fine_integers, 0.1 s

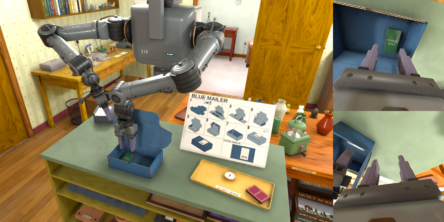R 261 -199 167, -8 34 -94, -72 -67 -18, 46. L 365 -45 88, 1 0 -100, -1 -100 0, 48. Base. Camera 1139 438 763, -82 -31 -47, -35 94 1
26104,-19914,16700,-26143,10939,3071,4629,36548,-4546,8768,31377,-98,105,4798,0,0,0

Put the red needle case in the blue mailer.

26090,-19874,16705,-26148,10938,3074,4630,36693,-90,10511,31413,-84,64,4798,-2,1,-1
